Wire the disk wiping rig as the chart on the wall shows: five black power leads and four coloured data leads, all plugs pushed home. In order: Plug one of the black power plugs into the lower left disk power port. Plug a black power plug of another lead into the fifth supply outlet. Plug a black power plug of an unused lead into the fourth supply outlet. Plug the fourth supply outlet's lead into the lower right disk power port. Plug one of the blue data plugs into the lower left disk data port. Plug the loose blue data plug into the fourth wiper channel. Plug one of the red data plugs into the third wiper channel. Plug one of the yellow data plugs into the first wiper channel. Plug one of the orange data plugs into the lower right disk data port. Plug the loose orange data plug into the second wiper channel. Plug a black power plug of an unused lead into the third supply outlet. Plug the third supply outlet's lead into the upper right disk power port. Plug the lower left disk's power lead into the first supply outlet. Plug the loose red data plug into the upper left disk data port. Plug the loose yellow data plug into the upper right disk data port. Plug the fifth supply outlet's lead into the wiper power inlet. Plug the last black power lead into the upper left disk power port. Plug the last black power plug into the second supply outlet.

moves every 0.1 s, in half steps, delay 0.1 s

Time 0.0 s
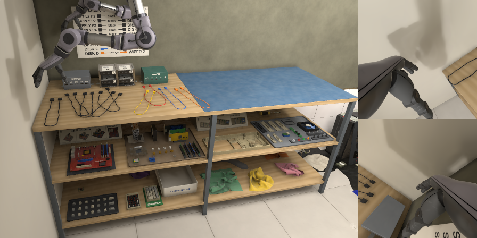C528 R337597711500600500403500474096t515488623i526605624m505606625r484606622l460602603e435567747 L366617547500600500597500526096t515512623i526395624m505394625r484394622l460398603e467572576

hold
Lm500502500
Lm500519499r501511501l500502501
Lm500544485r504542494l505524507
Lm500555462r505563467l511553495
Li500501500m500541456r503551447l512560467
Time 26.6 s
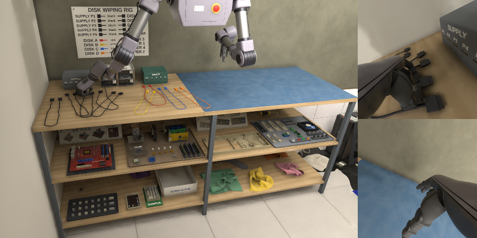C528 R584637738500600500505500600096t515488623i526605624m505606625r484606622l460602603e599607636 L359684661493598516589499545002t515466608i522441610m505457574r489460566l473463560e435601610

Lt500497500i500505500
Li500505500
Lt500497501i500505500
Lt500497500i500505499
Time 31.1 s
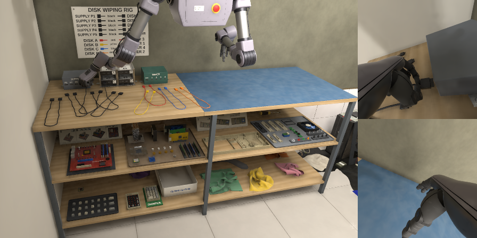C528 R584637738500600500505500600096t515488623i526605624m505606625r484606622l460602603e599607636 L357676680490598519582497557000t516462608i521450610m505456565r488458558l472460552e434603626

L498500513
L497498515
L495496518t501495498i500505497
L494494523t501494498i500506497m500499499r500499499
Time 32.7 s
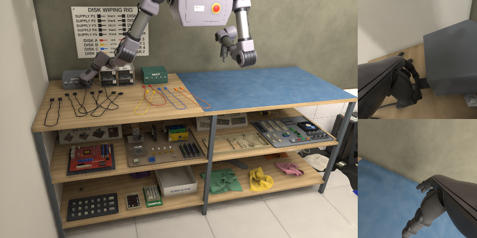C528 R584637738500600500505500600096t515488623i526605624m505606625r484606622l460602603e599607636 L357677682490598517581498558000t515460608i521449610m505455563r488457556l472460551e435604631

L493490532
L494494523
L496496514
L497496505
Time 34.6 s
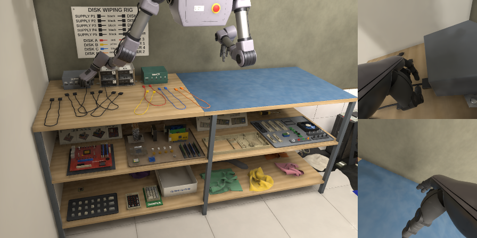C528 R584637738500600500505500600096t515488623i526605624m505606625r484606622l460602603e599607636 L357676682490598519582497558006t516468608i522439610m505456573r489460566l473462559e435604629

L502484494t500499500
L509468487500502500500
L529474478498510499500
L552490472498520499500
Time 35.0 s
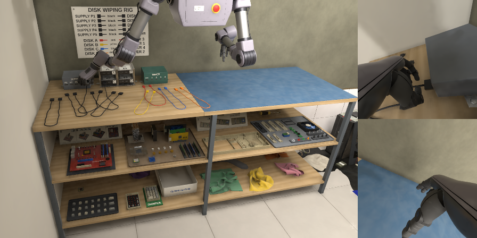C528 R584636738500600500505500600096t515488623i526605624m505606625r484606622l460602603e599607636 L358673681490598519582497557005t516468608i522439610m505457574r489460566l473463559e434603625

L574504468498528499500
L587510464497534501500
L589514464497536501500
L592516463498536499500
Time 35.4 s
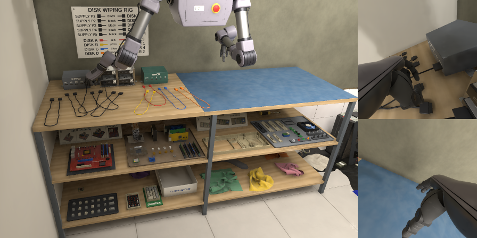C528 R584637738500600500505500600096t515488623i526605624m505606625r484606622l460602603e599607636 L370672675493598518590498543004t516468608i522440610m505457574r489460566l473463559e440603608

L589516464498536499500
L586514466498534499500
L569512472501528498500
L549510480501520498500
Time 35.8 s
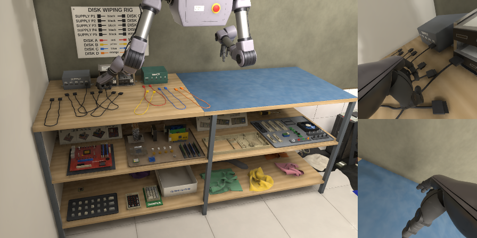C528 R584637738500600500505500600096t515488623i526605624m505606625r484606622l460602603e599607636 L392675666498598517599499515004t516468608i522440610m505457574r489460566l473463559e452600592

L527504489500510500500
hold
hold
hold
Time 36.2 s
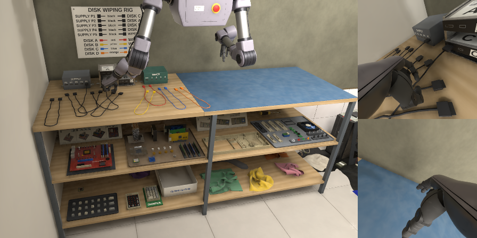C528 R584636738500600500505500600096t515488623i526605624m505606625r484606622l460602603e599607636 L399677663500598517600499506004t516468608i522440610m505457574r489460566l473463559e457599587

hold
L505506521500502500500
L509512537500504500500
L508522532501504498500
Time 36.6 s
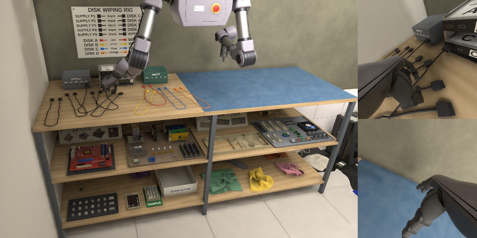C528 R584637738500600500505500600096t515488623i526605624m505606625r484606622l460602603e599607636 L399677665500598518600499505004t516468608i522440610m505457574r489460566l473463559e457600589

L503530514
L502530501
L503526499
L500514500
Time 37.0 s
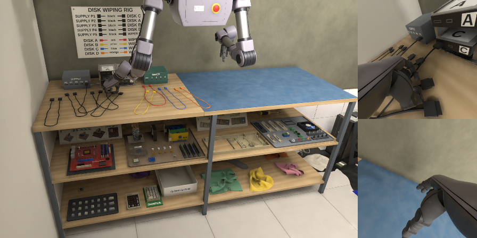C528 R584637738500600500505500600096t515488623i526605624m505606625r484606622l460602603e599607636 L401683669501598518600498503004t516468608i522440610m505457574r489460566l473463559e460603594

hold
hold
Li500501500
Lt500496500i500505500
hold
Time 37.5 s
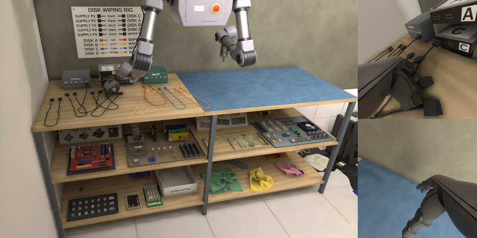C528 R584637738500600500505500600096t515488623i526605624m505606625r484606622l460602603e599607636 L401684669501598518600499503004t516467608i522441609m505457574r489460566l473463559e460604595

Li500505500
Lt500497501i500505501
hold
Lt500497501i500505500
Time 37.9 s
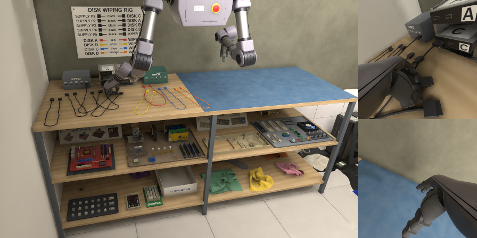C528 R584637738500600500505500600096t515488623i526605624m505606625r484606622l460602603e599607636 L401684669501598518600499503000t516463608i521447610m505457574r489460566l473463559e460604595

Lt500496500i500505499
Li500505498
Lt500499499i500502498
Lt500495498i499505497m500500498r500500499l500500499
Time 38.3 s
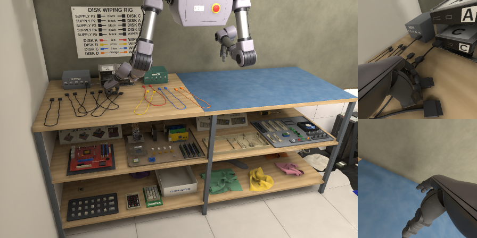C528 R584637738500600500505500600096t515488623i526605624m505606625r484606622l460602603e599607636 L401684669501598518600499503000t516463609i521449610m505457574r489460566l473463559e460604595

Lt501492496i500508495m500500497r500500497l500500497
Lt501491496i499509494m500500497
Lm500500497r500500497
Lm500500497r500500497l500500498
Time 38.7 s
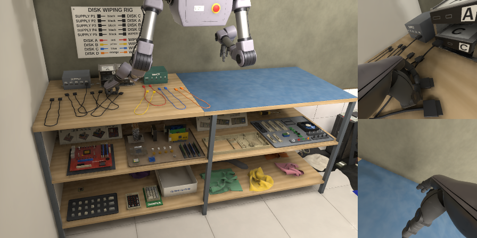C528 R584637738500600500505500600096t515488623i526605624m505606625r484606622l460602603e599607636 L401684669501598518600499503000t516462608i521450609m505457572r489460563l473463557e460604595

Lm500500497l500500498
Lm500500497r500500497l500500498
L500500500m500500497r500499497l500499498
L500488500m500500497l500499498
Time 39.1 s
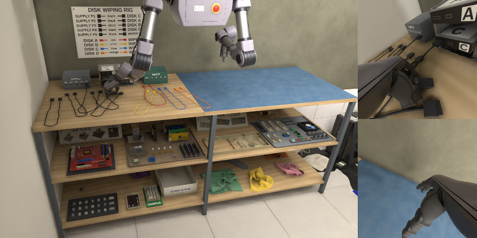C528 R584636738500600500505500600096t515488623i526605624m505606625r484606622l460602603e599607636 L401684669501598518600499503000t516462608i521450609m505456567r489460560l473463554e460604595

L498472499t501493497i500507496m500500497r500499498l500499498
L491460496499494502500t500496499i499504498m500500497r500499498l500499498
L479454496499486502500t500497499m500499498r500499499
L456460494500478500500t500496499m500499500l500499500
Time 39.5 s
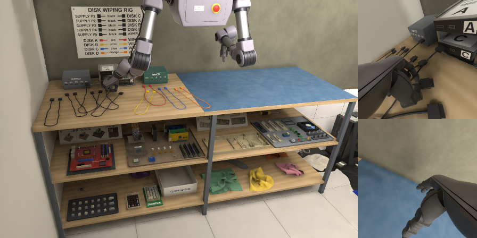C528 R584636738500600500505500600096t515488623i526605624m505606625r484606622l460602603e599607636 L399678669500598518600499507000t516462608i521450610m505456564r488458557l473461552e459603593

L432470490498472499500
L414482485498468499500r500500501
L405494484500466500500m500500501
L404500486500466500500t501495498i500506497
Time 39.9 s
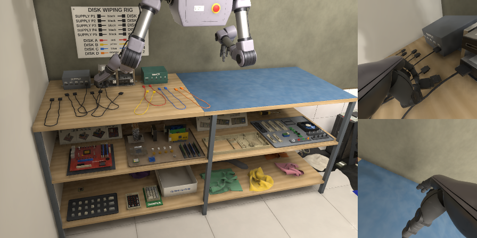C528 R584636738500600500505500600096t515488623i526605624m505606625r484606622l460602603e599607636 L384672666497598517596498528000t516462608i521450610m505455564r488458557l472460552e447600594

L402500485499464502500t501494497i500506496m500500499r500499499l500500499
L408498486499468502500t501493496i499507495
L418500486500470500500t501492496i499508494
L435502490500476500500t501491496r500500499
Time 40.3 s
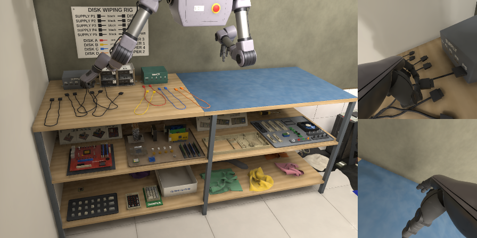C528 R584636738500600500505500600096t515488623i526605624m505606625r484606622l460602603e599607636 L363673663492598516586498551000t516462608i521450610m505455563r488457557l472460551e434598603

L454504493499484502500l500499500
L476506496497492501500
Lt501493497
Lt501494497i500507496
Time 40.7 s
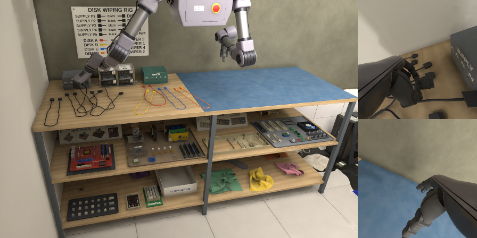C528 R584636738500600500505500600096t515488623i526605624m505606625r484606622l460602603e599607636 L354673662491599515580498560000t516462608i521450610m505455563r488457556l472460551e429597610

Lt501496498i500504497
Lr500500501l500501500
Lm500500501l500501501
hold
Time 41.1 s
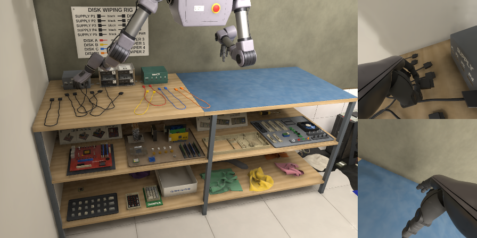C528 R584637738500600500505500600096t515488623i526605624m505606625r484606622l460602603e599607636 L354673662491599514580499560000t516462608i521450610m505455563r488457556l472460551e429598611

Lr500501501
Lm500500501
hold
L501500503502500501500
L496504517
L490510532504500501500
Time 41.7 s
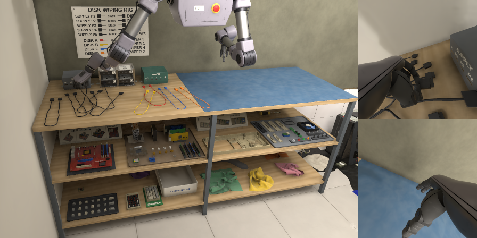C528 R584637738500600500505500600096t515488623i526605624m505606625r484606622l460602603e599607636 L354673662490598515580499560000t516462608i521450610m505455565r488458557l472460552e429598611

L488512547506502502500
L485512550506502502500
L489508545
L490502539
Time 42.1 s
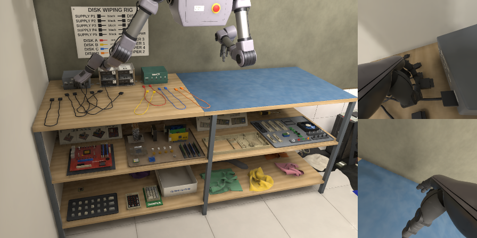C528 R584637738500600500505500600096t515488623i526605624m505606625r484606622l460602603e599607636 L351676672490598519581497559000t516462608i521450610m505455565r488458557l472460552e430600620

L493500529
L494500523
L496500517
L497500512
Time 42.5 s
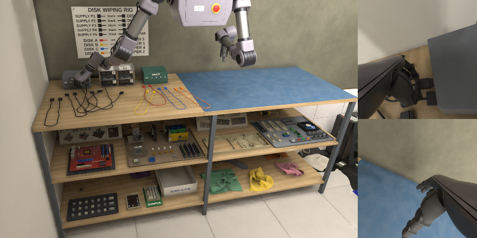C528 R584636738500600500505500600096t515488623i526605624m505606625r484606622l460602603e599607636 L350676678490598519581497559000t516462608i521450610m505455565r488458557l472460552e431601629

L497498512
L497498515
L497496519t501495498i500505497
L496496524t501494498i500506497m500500499r500499499
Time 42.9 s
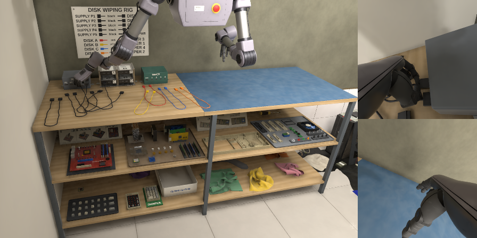C528 R584637738500600500505500600096t515488623i526605624m505606625r484606622l460602603e599607636 L349676680490598518581497559000t515462608i521449610m505455565r488458557l472460552e430601632

L496494524502500501500t501494497i499507496l500500499
L497494522t501493497i499509495m500500498
Lt501493496r500500499l500499499
Lt501492496i499510494
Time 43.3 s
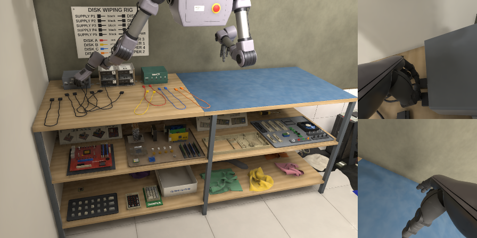C528 R584637738500600500505500600096t515488623i526605624m505606625r484606622l460602603e599607636 L349676680490598518580498559000t515461608i521449610m505455563r488457556l472460551e430601633

hold
L497494527
L496492531
L494492530
hold
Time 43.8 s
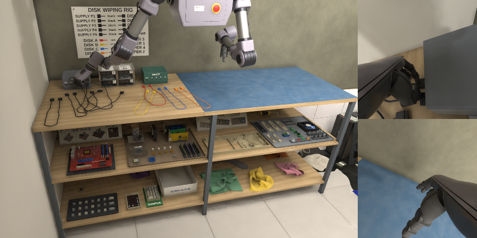C528 R584637738500600500505500600096t515488623i526605624m505606625r484606622l460602603e599607636 L349676681490598518580498559000t515460608i521449610m505455563r488457556l472460551e430601635

L497496515t502493496
L499498504
L499500497
L500502493
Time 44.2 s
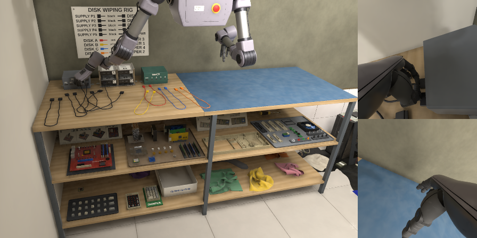C528 R584637738500600500505500600096t515488623i526605624m505606625r484606622l460602603e599607636 L349676681490598519581497559000t515461608i521449610m505455563r488457556l472460551e430601634

L502502494
Lt501495498i499507496
Lt501494497
Lt501493497i499508495
Lt501492496i499509494
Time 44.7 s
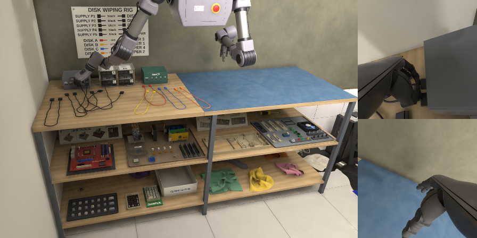C528 R584636738500600500505500600096t515488623i526605624m505606625r484606622l460602603e599607636 L349676681490598519581497559000t515462608i521450610m505455563r488457556l472460551e430601632

hold
Lt501495497i500504496m500500502r500501502l500501502
Lt501501499i501496498m500501507r500502506l501502505
Lt500506500i501490500m500502508r500502506l500502505
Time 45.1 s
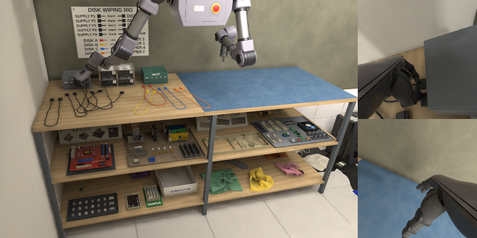C528 R584636739500600500505500600096t515488623i526605624m505606625r484606622l460602603e599607636 L349676681490598519581497559000t515462608i521450610m505455563r488458556l472460551e431601632

Li501489500m500500506r500501506l500501505
L501500496t500506501m500500505r500501505l500501504
Lt500503500i500497500
Lt500501500m500500503
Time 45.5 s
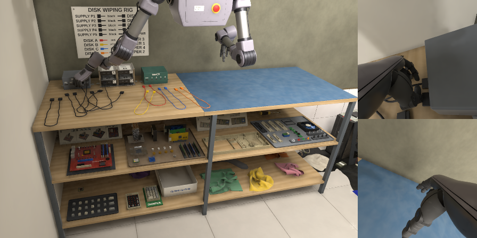C528 R584637738500600500505500600096t515488623i526605624m505606625r484606622l460602603e599607636 L349676680490598519581497559004t515467608i522439609m505457572r489460564l473462558e431601632

L501498498i500501500
L503482492t500499500
L503466481500502500500
L508472460498514499500
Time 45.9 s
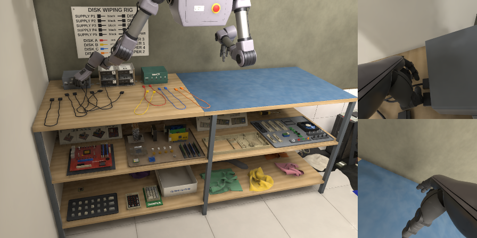C528 R584636738500600500505500600096t515488623i526605624m505606625r484606622l460602603e599607636 L349676680490598519581497559006t515468608i522439609m505457574r489460566l473462559e430601630

L514486440497528501500
L518496430497536501500
L519498426498538499500
L517500425498538499500
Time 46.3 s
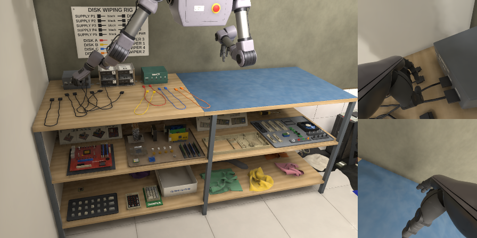C528 R584637738500600500505500600096t515488623i526605624m505606625r484606622l460602603e599607636 L352671668492598519590499544005t515468608i522440609m505457575r489460566l473462559e428596610

L517500425497536498500
L516500436498532499500
L512500453498526499500
L508500474498514499500
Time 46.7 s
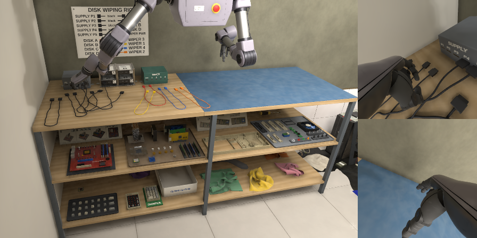C528 R584637738500600500505500600096t515488623i526605624m505606625r484606622l460602603e599607636 L356671652498598518598499519005t515468608i522440609m505457575r489460566l473462559e424584590

hold
hold
L498500499
hold
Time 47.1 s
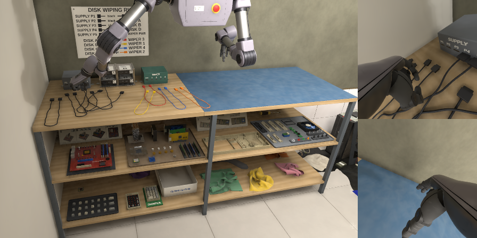C528 R584636738500600500505500600096t515488623i526605624m505606625r484606622l460602603e599607636 L357671649499598517599499513005t515468608i522440609m505457575r489460566l473462559e423580587

B500493500
B500481498
B500467497
B500455496
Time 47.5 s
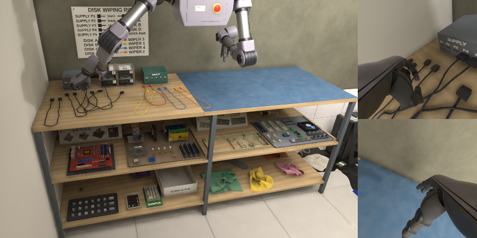C528 R585637739500600500505500600096t515488623i526605624m505606625r484606622l460602603e602607637 L358670649499599517599499513005t515468608i522440609m505457575r489460566l473462559e426580588

B501446495
B501440494
B501438494
B500440494
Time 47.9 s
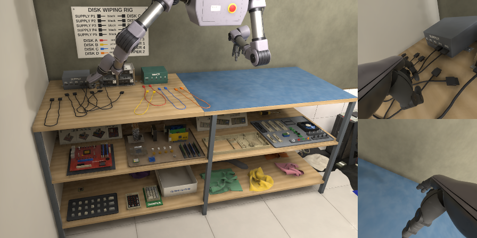C528 R610637745500600500507500600096t515488623i526605624m505606625r484606622l460602603e623607643 L382670660499599517599499511005t515468608i522440609m505457575r489460566l473462559e447580596

B500446494
B500453495
B500463497
B500476498
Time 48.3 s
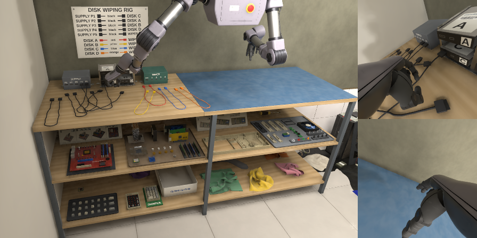C528 R635636751500600500508500600096t515488623i526605624m505606625r484606622l460602603e647607648 L406671669500599517600499510005t515468608i522440609m505457575r489460566l473462559e469580605

B500490499
hold
hold
hold
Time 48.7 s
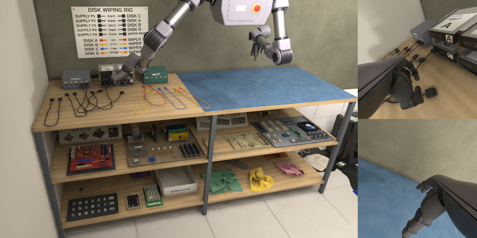C528 R642636752500600500509500600096t515488623i526605624m505606625r484606622l460602603e653607650 L412671672500599517600499509005t515468608i522440609m505457575r489460566l473462559e475580607

hold
hold
hold
L507512485500494500500
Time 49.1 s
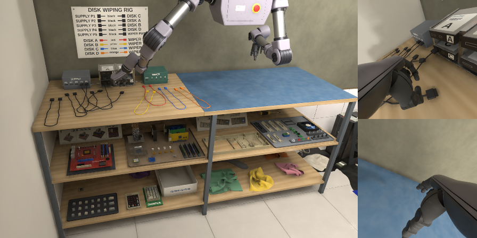C528 R641637752500600500509500600096t515488623i526605624m505606625r484606622l460602603e653607650 L412671672500599517600499509005t515468608i522440609m505457575r489460566l473462559e475580607

L513526471500488500500
L518530467500486500500
L515526472500488500500
L508514484
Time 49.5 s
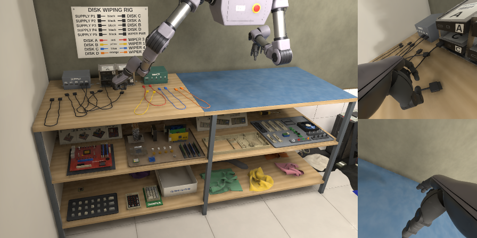C528 R642636752500600500509500600096t515488623i526605624m505606625r484606622l460602603e653607650 L414675666498598517598499517005t515468608i522440609m505457575r489460566l473462559e479582606

hold
L500500500
hold
hold
hold
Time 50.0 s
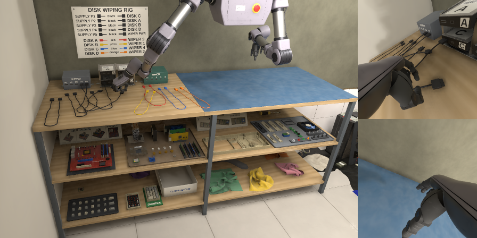C528 R642637752500600500509500600096t515488623i526605624m505606625r484606622l460602603e653607650 L415677665498599517598499519005t515468608i522440609m505457575r489460566l473462559e480583605

hold
L498510515500502500500
L497522528500506500500
L500526531500508500500
L499524521
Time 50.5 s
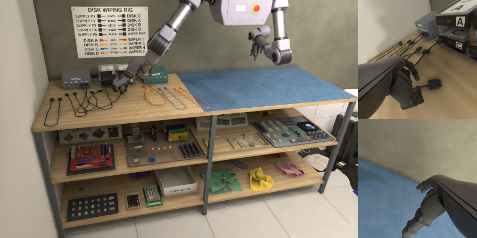C528 R641637752500600500509500600096t515488623i526605624m505606625r484606622l460602603e653607650 L415679668499599517599498517005t515468608i522440609m505457575r489460566l473462559e482587608

L499522509
L500520504
L500514500
hold
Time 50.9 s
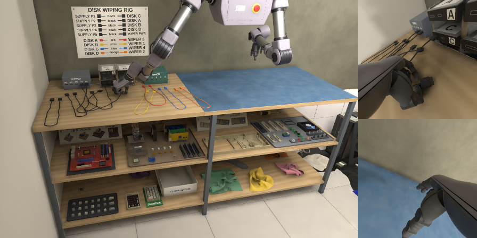C528 R642636752500600500509500600096t515488623i526605624m505606625r484606622l460602603e653607650 L415684671499599517599498515005t515468608i522440609m505457575r489460566l473462559e485592613

hold
Lt500500501
Li500501501
Lt500496501i500504501
hold
Li500505500
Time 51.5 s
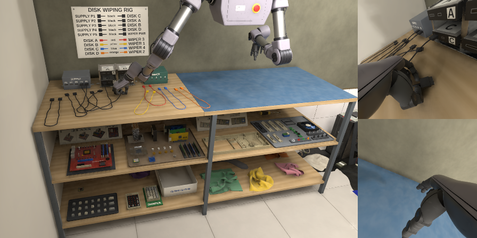C528 R641637752500600500509500600096t515488623i526605624m505606625r484606622l460602603e653607650 L414684671499599517599499515003t515467608i522441610m505457575r489460566l473462559e485592613

Lt500497500i500505500
Li500505500
Lt500497500i500505500
Lt500497500i500505499
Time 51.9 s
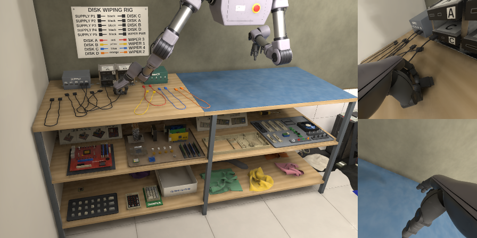C528 R641637752500600500509500600096t515488623i526605624m505606625r484606622l460602603e653607650 L414684671499599517599499515000t516463608i521448610m505457575r489460566l473462559e485592613

L503504499t500496500
Lt500501500i500501500
Lt500497499i500503498m500500499
Lt501494497i500506496m500500497r500500497l500500498
Lt501491496i499508495
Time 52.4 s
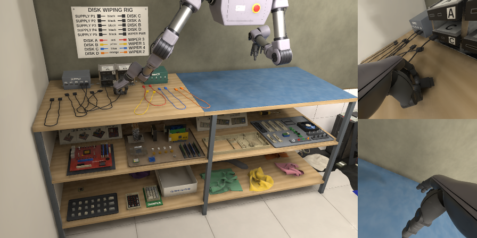C528 R641637752500600500509500600096t515488623i526605624m505606625r484606622l460602603e653607650 L414684671499599517599499515000t516463608i521449610m505457574r489460566l473462559e485592614

Lm500500497r500500497l500500497
Lm500500497r500500497
Lm500500497l500500498
Lm500500497r500500497l500500498
